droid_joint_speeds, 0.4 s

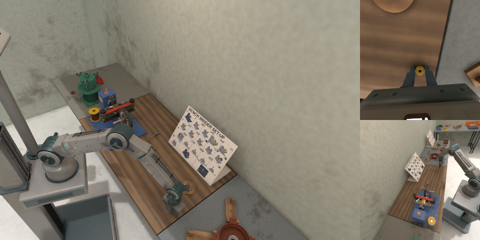R joints 24 59 -16 77 19 46 -76, 575 -337 834, 0 0 -100, 50 -86 0, 24. Torso joints 558. Base. Camera 325 -854 2033, 30 67 -68, 94 -33 9

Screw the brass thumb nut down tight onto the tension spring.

[-0.02, -0.08, -0.01, 0.04, -0.02, 0.04, 0.01, 1.00, 0.000, 0.000, 0.000, 0.000]
